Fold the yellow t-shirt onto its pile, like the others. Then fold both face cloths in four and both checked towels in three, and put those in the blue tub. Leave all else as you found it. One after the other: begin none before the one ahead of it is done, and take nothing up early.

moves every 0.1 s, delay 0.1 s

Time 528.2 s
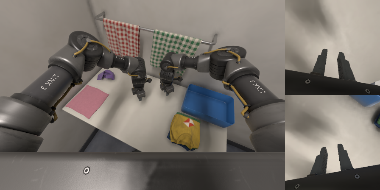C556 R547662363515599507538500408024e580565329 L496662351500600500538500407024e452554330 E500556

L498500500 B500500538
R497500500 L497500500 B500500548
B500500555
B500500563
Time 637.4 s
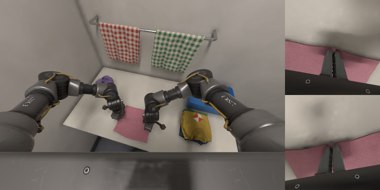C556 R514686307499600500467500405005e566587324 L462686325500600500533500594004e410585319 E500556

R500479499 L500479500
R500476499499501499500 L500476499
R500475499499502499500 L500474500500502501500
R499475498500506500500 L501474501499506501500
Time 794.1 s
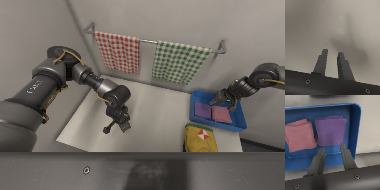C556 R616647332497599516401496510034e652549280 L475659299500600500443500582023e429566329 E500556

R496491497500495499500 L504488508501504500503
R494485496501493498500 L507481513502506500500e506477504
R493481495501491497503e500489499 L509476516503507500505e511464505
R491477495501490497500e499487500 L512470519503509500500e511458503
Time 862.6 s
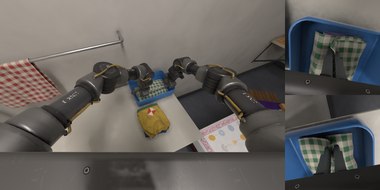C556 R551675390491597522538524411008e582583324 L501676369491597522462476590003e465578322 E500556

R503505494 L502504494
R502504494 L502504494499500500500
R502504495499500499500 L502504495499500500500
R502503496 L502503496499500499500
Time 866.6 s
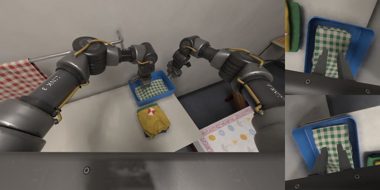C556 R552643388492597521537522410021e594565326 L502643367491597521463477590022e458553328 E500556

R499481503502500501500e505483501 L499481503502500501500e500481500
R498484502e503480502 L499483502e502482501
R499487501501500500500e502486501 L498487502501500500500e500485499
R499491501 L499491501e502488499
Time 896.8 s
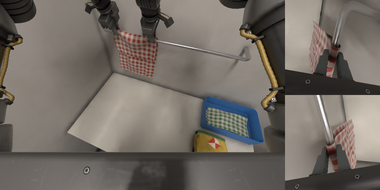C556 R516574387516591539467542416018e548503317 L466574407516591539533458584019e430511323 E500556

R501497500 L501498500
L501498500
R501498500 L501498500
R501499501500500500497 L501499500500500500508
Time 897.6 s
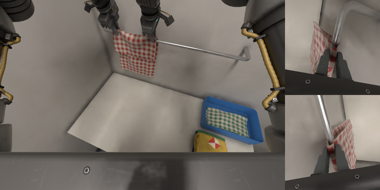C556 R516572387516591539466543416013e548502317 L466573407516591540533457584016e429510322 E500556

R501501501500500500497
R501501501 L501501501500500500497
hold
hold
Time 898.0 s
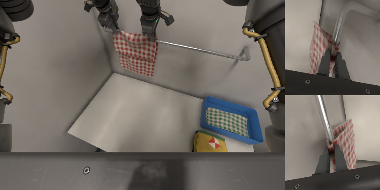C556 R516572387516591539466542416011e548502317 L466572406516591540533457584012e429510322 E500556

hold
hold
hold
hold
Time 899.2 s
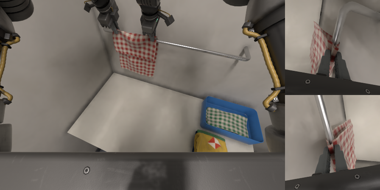C556 R516572387516591539466543416011e548502317 L466572406516590540533457584012e429510322 E500556

hold
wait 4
R501501501500500500494 L501501501500500500494
R501501501500500500494 L501500501500500500494
R501500501500500500494 L501500501500500500494
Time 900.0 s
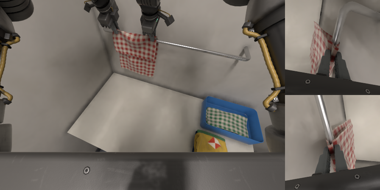C556 R516572387516591539466543416010e548502317 L466572406516590540533457584012e429510322 E500556

hold
L500501501
R500501501
L500500501
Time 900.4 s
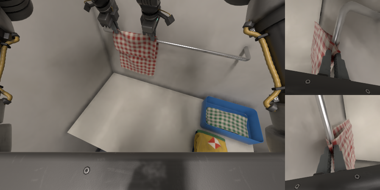C556 R516572387516590540467543416008e548502317 L466572406516590540533457584009e429510322 E500556

R500500501
R500500500 L500500500
R500500500 L500499500
R499501499
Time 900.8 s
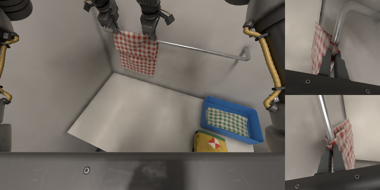C556 R516571387516590540466543416004e548501316 L466572406516590540533457584009e429510322 E500556

L500499500
hold
hold
hold
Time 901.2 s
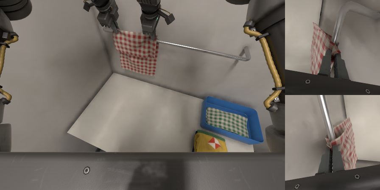C556 R516571387516590540466543416004e548501316 L466571406516591540533457584009e429510322 E500556

hold
hold
R498500497 L499498499
R498498496 L499496498
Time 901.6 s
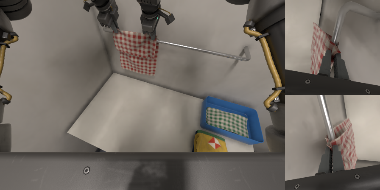C556 R516571387516590540466543416004e548501316 L466571406516590540533457584009e428509322 E500556

R498496496 L499494497
R498494496 L499493496
R498492495 L498491496
R498491495 L498490495
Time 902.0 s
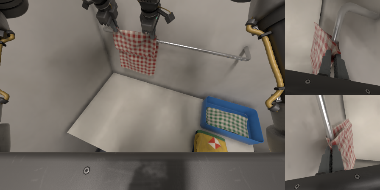C556 R515569385516590540467543416003e548499315 L466569405516590540533457584009e428508321 E500556

R498490495e499491494 L498490495500501500500
R498490494499499500500e498490493 L498490495
R498491495e498491493 L498491496
R498493496e497492493 L499492496
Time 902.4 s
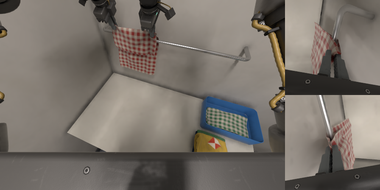C556 R514565383516591539467542415003e547496312 L465565403516590540534457584008e426505319 E500556

R499494497 L500494497
R499496497 L500496498
R499498499500500501500 L500498499
R500499500
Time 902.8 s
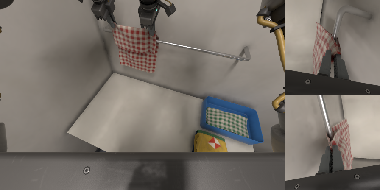C556 R514563382515591539467542415003e546494311 L464562402516590540534457584008e426504318 E500556

hold
hold
hold
hold
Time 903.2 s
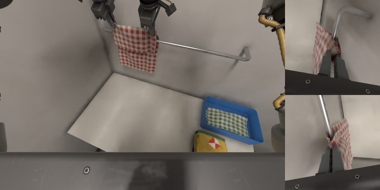C556 R514563382515591539467542415003e547494311 L464562402516590540534457584008e426504318 E500556

hold
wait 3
R499497498 L499497498
R499494496 L498494496
R498490493 L497490493
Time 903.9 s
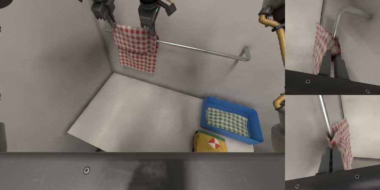C556 R514562381515591539467542415003e547493310 L464562401516591539534457584008e425503318 E500556

R497488491 L497488491
R497486489500501499500 L496486489499499500500
R496486489e496489488 L495487488
R495486488e496486486 L495487487
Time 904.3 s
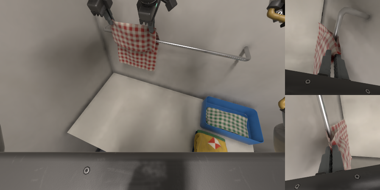C556 R512557378516591539466542416003e546489307 L463556398516591539533458584008e422499315 E500556

R495487487500500500500e498487487 L495487487
R495488486 L495488486
R495489486 L495489486
R495490487 L494490486
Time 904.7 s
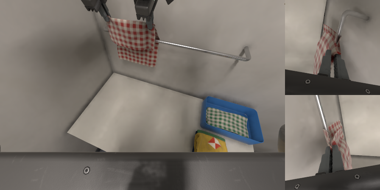C556 R510551372516591539467542416003e545484302 L461551392516591539533458584008e417495312 E500556

R495492488e499490490 L495492487
R496494490e498490489 L496494490
R497495492e498493491 L497496493
Re499497495 L499498496
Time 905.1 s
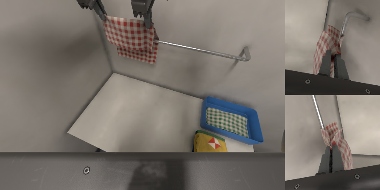C556 R508548368516591539467542416003e544481298 L459548387516591539533458584008e413494309 E500556

R500500499
hold
hold
hold
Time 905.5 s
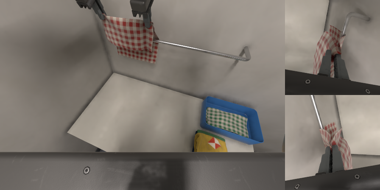C556 R508548367516591539466542416003e544481298 L459548386516591539533458585008e413493309 E500556

R500499499
B491500500
B476500500
B461500500
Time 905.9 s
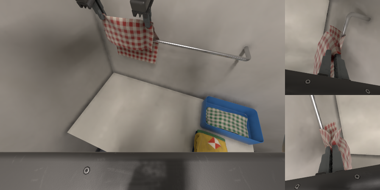C556 R508548366516591538466541415003e544480294 L459549386516591538533459585008e413493305 E500556

L500494490 B453500499
B450500499
B453500500
B464500500
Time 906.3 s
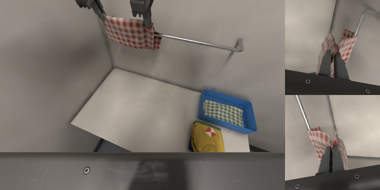C556 R508547366516591539466542416003e544480296 L458547386516591539533458584008e413493307 E500556

B480500500
R500508515499500500500
hold
hold
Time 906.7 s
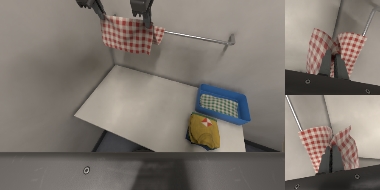C556 R508548367516591539466542416003e544480298 L458548386516591539533458585008e413493309 E500556

hold
hold
hold
hold
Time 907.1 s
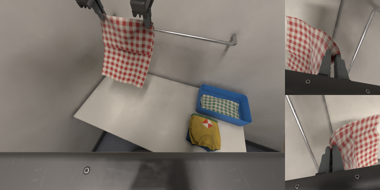C556 R508547367516590540466543416003e544481299 L458547387516591539533458584009e413493310 E500556

hold
hold
hold
hold
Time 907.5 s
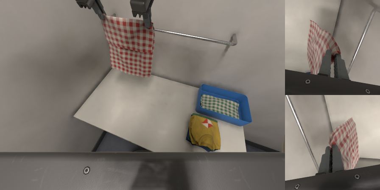C556 R508548367516591539466542416003e544480297 L458548386516591539533458585008e413493308 E500556

hold
hold
hold
hold
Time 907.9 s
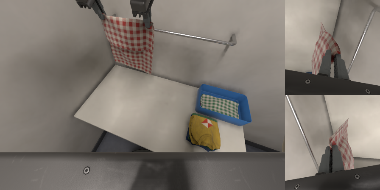C556 R508548367516591539466542416003e544480298 L458548386516591539533458585009e413493309 E500556

hold
hold
hold
hold
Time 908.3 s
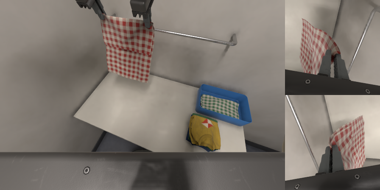C556 R508548367516591539466542416003e544480298 L458548386516591539533458585009e413493309 E500556

hold
hold
hold
hold
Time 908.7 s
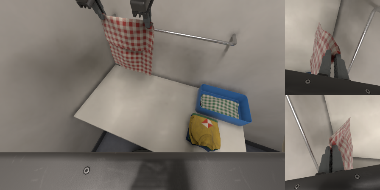C556 R508548367516591539466542416003e544480298 L458548386516591539533458585008e413493309 E500556

hold
hold
hold
hold
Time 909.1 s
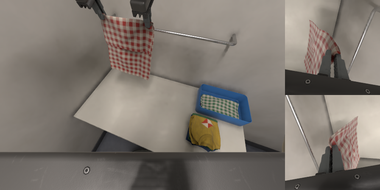C556 R508548367516591539466542416003e544480298 L458548386516591539533458585009e413493309 E500556

hold
hold
hold
hold
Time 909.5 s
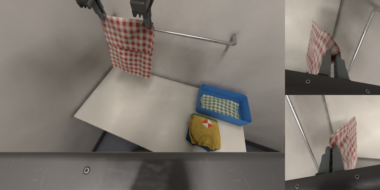C556 R508548367516591539466542416003e544480298 L458548386516591539533458585009e413493309 E500556

hold
hold
hold
hold
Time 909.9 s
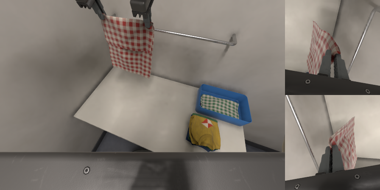C556 R508548367516591539466542416003e544480298 L458548386516591539533458585009e413493309 E500556

hold
hold
hold
hold
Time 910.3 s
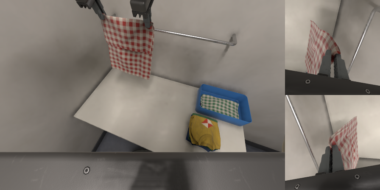C556 R508548367516591539466542416003e544480298 L458548386516591539533458585009e413493309 E500556

hold
hold
hold
hold
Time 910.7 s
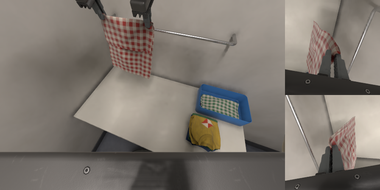C556 R508548367516591539466542416003e544480298 L458548386516591539533458585009e413493309 E500556

hold
hold
hold
hold
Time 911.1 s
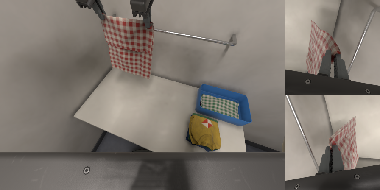C556 R508548367516591539466542416003e544480298 L458548386516591539533458585009e413493309 E500556

hold
hold
hold
hold
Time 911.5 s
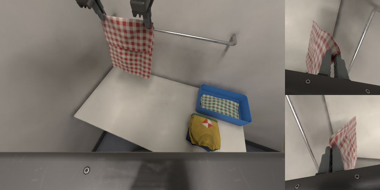C556 R508548367516591539466542416003e544480298 L458548386516591539533458585009e413493309 E500556

hold
hold
hold
L501500499
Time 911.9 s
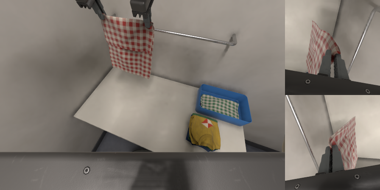C556 R508548367516591539466542416003e544480298 L458548386516591539533458585009e413493309 E500556

R504501498500499500500 L503501497500499500500
R508502497500498500500 L507502494500498500500
R513503495499497500500 L512503490500497500500e503495497
R517504493499496501500 L516504487499497501500e506492495
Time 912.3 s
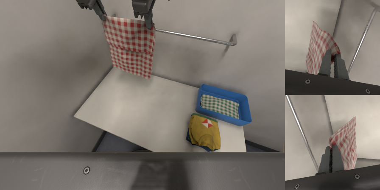C556 R510549366515591539468542415003e549479298 L461549385515591539531458585008e414493308 E500556

R521504492499496501500 L518504485499496501500e507493497
R523505492499495500500 L520505483499496500500
R523506492499495500500 L519506483499496500500
R521506492499495501500 L518507484499495500500
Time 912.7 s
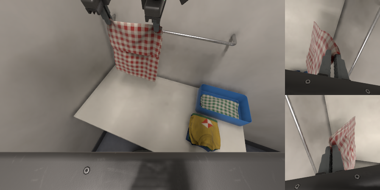C556 R519551363512591539474541413003e562477299 L468551378512591539526459587008e416491308 E500556

R521506492498495501500 L519506484499495500500e514494498
R522506492498495500500 L520506483498495501500e516490495
R522505492499495500500 L520505482498495501500e516492497
R522505492499495500500 L520505483499495500500e514496500
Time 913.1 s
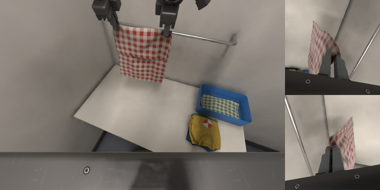C556 R528554360508592538480539410003e574477298 L476554371508592538520461590008e423488307 E500556

R522506492498496500500 L519506483499496500500e514498500
R520506493498496500500 L519506484499496500500e516497500
R520506493499495500500 L519506484498495500500e518494498
R520506493499495500500 L520506484498495500500e520492495
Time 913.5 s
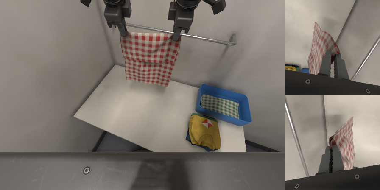C556 R538556357506593537487537408003e586477296 L485556364505593537513462592008e430486306 E500556

R521506492499495500500 L520505483499495500500e519494496
R521505492499495500500 L519505483499495500500e518498498
R520505492499495500500 L519506484499496500500
R519506493498496500500 L519506484499496500500
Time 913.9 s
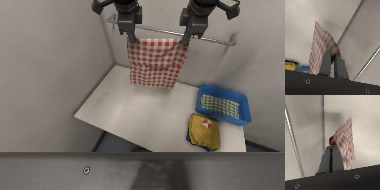C556 R546559353503593536494536407003e596479294 L493559357503593536506464593008e437484306 E500556

R518505494499496500500 L518505485499496500500
R516504494499496500500e518502493 L516505487498496500500
R513503495499497500500e513501493 L512504489499497500500e514498497
R509502496499498500500e509501496 L508502492500498500500e511496495
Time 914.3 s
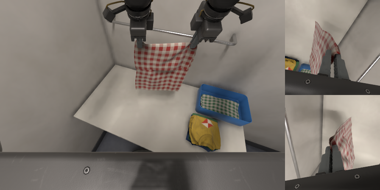C556 R554561351500594534499534406003e604480291 L501561351500594534500466594008e444484305 E500556

L503501496e506497497
R500500499
hold
hold
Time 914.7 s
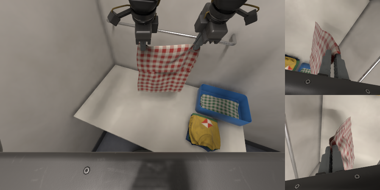C556 R556561350500594534501534406003e605481291 L503561350500594535499465594008e446483304 E500556

hold
hold
L501499498
R500500499
